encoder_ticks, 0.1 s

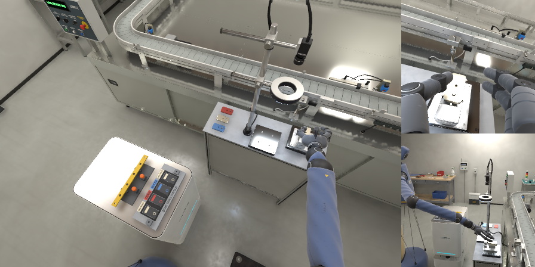R joints 65 67 -82 58 -11 -8 172, 998 -929 130, 83 -27 -49, -21 -96 18, 60, tips 0 -42 176, 15 40 178, -15 40 178. Torso joints 851. Base. Camera 362 -465 1111, 49 12 -86, 13 -99 -7
2784,2806,1110,2707,1924,1959,4004,60,0,-42,176,15,40,178,-15,40,178,851,0,0,2048

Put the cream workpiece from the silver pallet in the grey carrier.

2779,2795,1113,2698,1926,1952,4006,60,0,-42,176,15,41,178,-15,41,178,851,0,0,2048
